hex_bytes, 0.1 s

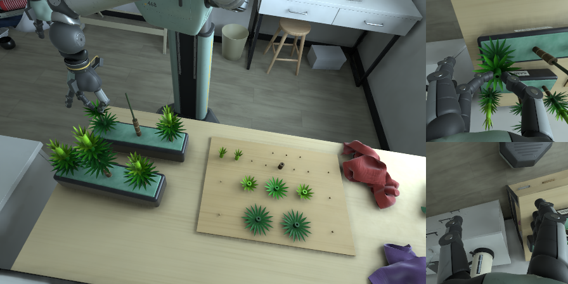R -514 553 772, 0 100 0, 95 0 -32, 126, tips 0 -75 145, 23 74 147, 0 74 147, -23 74 147. L -332 606 510, -1 99 -10, 95 -3 -31, 10, tips 0 15 144, 23 -79 145, 0 -13 146, -23 -85 143. Base. Camera 805, 7 84 55, 100 -8 0

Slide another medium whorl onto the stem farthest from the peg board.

8008008008008008000008008008008008008008008008008008008008117F98798047DC7FEFFF800800800800800800800800800800800800800800800
